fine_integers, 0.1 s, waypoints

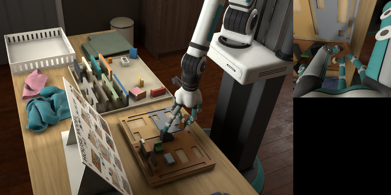R 398 197 97, 0 -1 -100, -64 76 -1, 22, tips 0 -17 149, 113 -37 128, 12 17 148, -12 17 148, -113 -37 128. Base. Camera 920 954 867, -34 -73 -60, -92 40 3
39778,19730,9723,10775,-29506,94,2213,0,-1659,14873,11349,-3663,12804,1154,1668,14800,-1156,1671,14815,-11329,-3662,12821,0,0,0

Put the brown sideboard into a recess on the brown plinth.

40222,27812,9336,19005,-25019,39,730,0,-1453,14690,11274,-3651,12879,1120,1478,14740,-1083,1463,14740,-11254,-3651,12896,38,69,-6
